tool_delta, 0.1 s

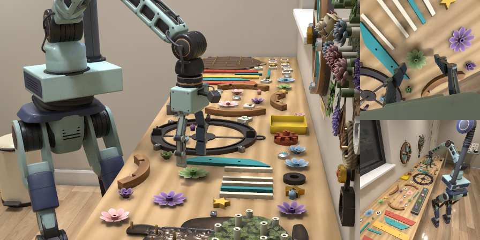R 16 503 1364, 0 100 0, -51 0 -86, 90. Base. Camera 1368, -1 29 96, 100 3 0

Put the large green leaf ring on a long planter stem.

R500486500500500500500 B500500500
